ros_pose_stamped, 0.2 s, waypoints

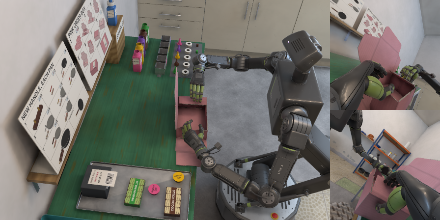R 447 -101 890, -2 55 -84, 1 84 55, 64, tips 15 8 124, 21 87 125, 4 86 125, -12 86 122, -28 89 109. L 456 91 885, -6 -98 -19, -87 15 -47, 34, tips 26 -28 123, 21 -77 125, 4 -77 125, -12 -79 121, -28 -80 109. Base. Camera 495 1230 2160, 7 -69 -72, -99 -12 2
right_pose: {position: {x: 0.4472, y: -0.1009, z: 0.8896}, orientation: {x: -0.001, y: -0.959, z: -0.284, w: 0.008}}
right_gripper: {position: 0.0639}
right_thumb: {thumb_x: 0.0153, thumb_y: 0.0077, thumb_z: 0.1243}
right_index: {index_x: 0.0206, index_y: 0.0869, index_z: 0.1255}
right_middle: {middle_x: 0.0041, middle_y: 0.0863, middle_z: 0.1247}
right_ring: {ring_x: -0.0122, ring_y: 0.0865, ring_z: 0.1218}
right_little: {little_x: -0.0278, little_y: 0.0890, little_z: 0.1090}
left_pose: {position: {x: 0.4555, y: 0.0907, z: 0.8847}, orientation: {x: 0.371, y: -0.676, z: 0.537, w: 0.341}}
left_gripper: {position: 0.0337}
left_thumb: {thumb_x: 0.0261, thumb_y: -0.0284, thumb_z: 0.1230}
left_index: {index_x: 0.0208, index_y: -0.0772, index_z: 0.1252}
left_middle: {middle_x: 0.0041, middle_y: -0.0770, middle_z: 0.1255}
left_ring: {ring_x: -0.0122, ring_y: -0.0790, ring_z: 0.1214}
left_little: {little_x: -0.0276, little_y: -0.0799, little_z: 0.1093}
base: {forward: 0.0000, left: 0.0000, turn_left: 0.000}

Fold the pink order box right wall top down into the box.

right_pose: {position: {x: 0.4483, y: -0.0966, z: 0.8817}, orientation: {x: 0.000, y: -0.979, z: -0.206, w: 0.004}}
right_gripper: {position: 0.0640}
right_thumb: {thumb_x: 0.0154, thumb_y: 0.0078, thumb_z: 0.1243}
right_index: {index_x: 0.0206, index_y: 0.0868, index_z: 0.1255}
right_middle: {middle_x: 0.0040, middle_y: 0.0870, middle_z: 0.1250}
right_ring: {ring_x: -0.0130, ring_y: 0.0860, ring_z: 0.1216}
right_little: {little_x: -0.0278, little_y: 0.0889, little_z: 0.1090}
left_pose: {position: {x: 0.4547, y: 0.0904, z: 0.8757}, orientation: {x: 0.369, y: -0.678, z: 0.538, w: 0.339}}
left_gripper: {position: 0.0451}
left_thumb: {thumb_x: 0.0149, thumb_y: -0.0170, thumb_z: 0.1241}
left_index: {index_x: 0.0207, index_y: -0.0766, index_z: 0.1252}
left_middle: {middle_x: 0.0042, middle_y: -0.0770, middle_z: 0.1255}
left_ring: {ring_x: -0.0128, ring_y: -0.0782, ring_z: 0.1213}
left_little: {little_x: -0.0277, little_y: -0.0802, little_z: 0.1093}
base: {forward: -0.0002, left: 0.0001, turn_left: 0.000}
